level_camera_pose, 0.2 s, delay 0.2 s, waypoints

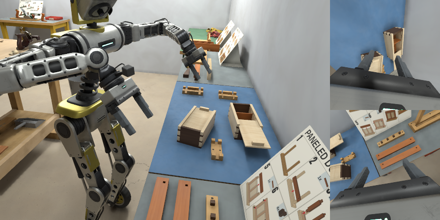R -57 355 608, 59 77 -26, -40 0 -92, 96. L 208 396 1167, 56 78 -28, 66 -62 -43, 60. Base. Camera 611, 2 46 89, 100 -4 0
R486589402559577474460500408096 L552599542556578472566438457060 B500500500

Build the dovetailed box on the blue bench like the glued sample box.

R486589402559577475460501408096 L553589552559577474579439497060
